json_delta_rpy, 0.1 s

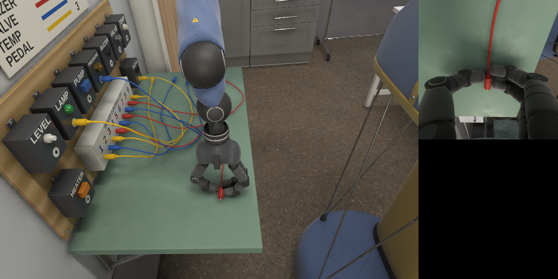R 577 70 803, 0 11 -99, -100 3 0, 9, tips 0 -18 158, 15 11 159, -15 17 160. Base. Camera 534 523 1410, 10 -73 -67, -99 -4 -9

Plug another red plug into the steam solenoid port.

{"arm": {"grip": 0.05, "index": {"index_x": 0.0, "index_y": -1.4, "index_z": 0.0}}}
